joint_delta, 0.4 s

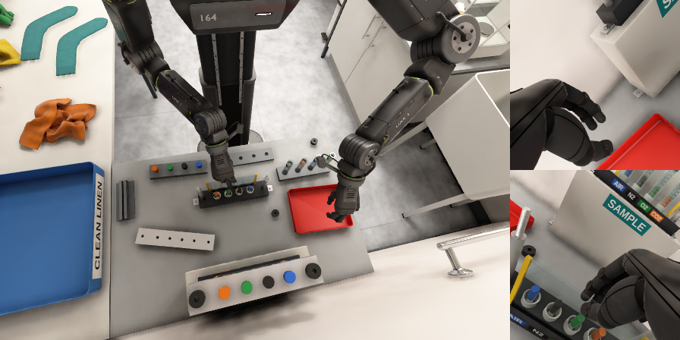R joints -20 12 -32 114 -24 -50 44, 352 -59 128, 14 14 -98, 99 0 14, 0, tips 13 32 104, 20 45 105, 5 44 105, -8 36 47, -18 35 43. L joints 57 53 -92 102 26 -46 66, 511 205 193, 0 0 -100, -98 17 0, 20, tips 13 -23 104, 20 -56 106, 6 -56 105, -8 -34 55, -18 -33 50. Torso joints 927. Base. Camera 591 -86 829, -34 14 -93, 20 98 8

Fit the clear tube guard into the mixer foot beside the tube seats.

R503500495491491502508500t501507498i498496499m500496498r500499500l500500500 L500500500500500500500502t500503500i500497500m500497500r500500500l500500499 B500500500
